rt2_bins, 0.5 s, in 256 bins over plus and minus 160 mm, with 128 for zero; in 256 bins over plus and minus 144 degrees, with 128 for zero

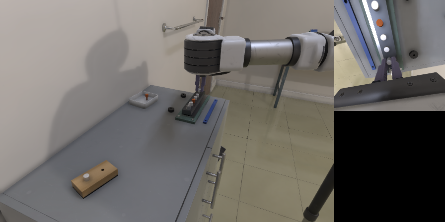R 685 -123 68, 0 0 -100, 98 21 0, 12. Base. Camera 322 676 419, 49 -73 -48, -82 -57 3

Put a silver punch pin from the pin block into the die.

0 128 128 118 128 128 128 255 128 128 128
